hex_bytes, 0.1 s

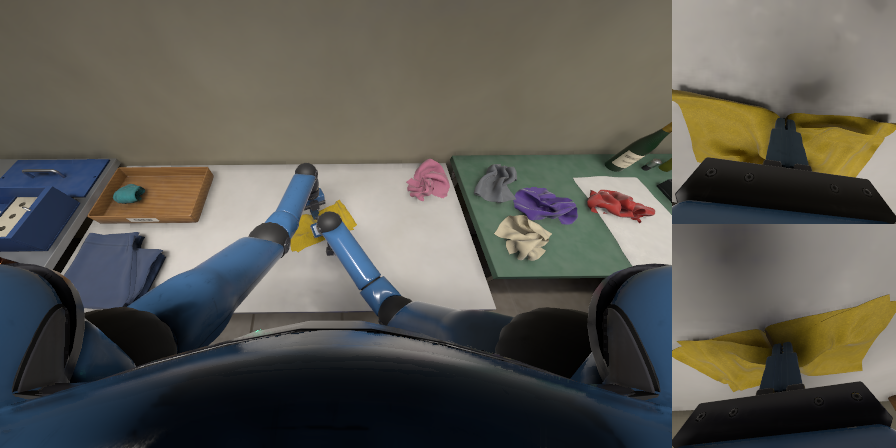R -56 800 433, -16 91 39, -93 0 -38, 2. L -89 808 508, 6 99 -14, 92 0 38, 2. Base. Head 0 60. Camera 826, 0 87 50, 100 0 0

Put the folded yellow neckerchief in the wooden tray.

80A7FD803800800800DF6800800800800800800FFF800800800800800
